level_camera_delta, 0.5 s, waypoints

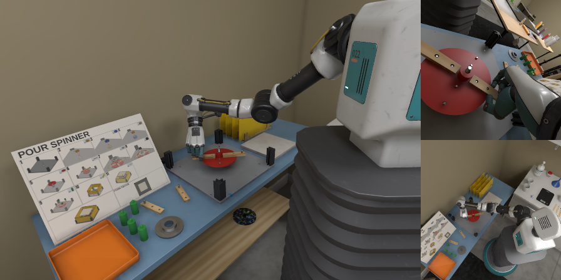R -68 521 898, 0 100 0, 3 0 -100, 9, tips 18 30 106, 18 63 108, 6 45 63, -11 42 56, -22 42 51. Base. Camera 573, -2 44 90, 100 5 0

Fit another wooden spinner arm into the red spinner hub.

R500500500500500500510t499493501i499508500m500499505r500498502l501498503 B500500500
